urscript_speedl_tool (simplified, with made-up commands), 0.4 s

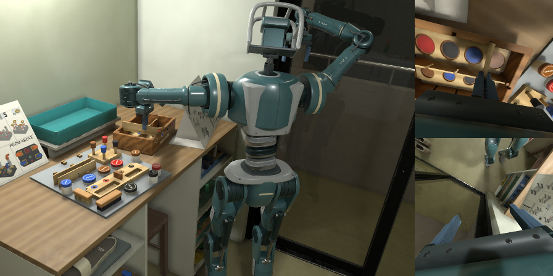R 455 397 1790, 0 100 0, -97 0 -25, 110. L -256 762 1684, 0 100 0, -28 0 -96, 4. Base. Camera 869, 3 43 90, 100 -7 0

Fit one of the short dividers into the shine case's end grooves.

right: speedl(in_tool([0.000, 0.000, 0.000, 0.00, 0.00, 0.00]), a=5)
right: rq_move(0)
left: speedl(in_tool([-0.001, 0.000, 0.051, 0.00, 0.00, 0.00]), a=5)
left: rq_move(255)
set_base([0.000, 0.000, 0.000])
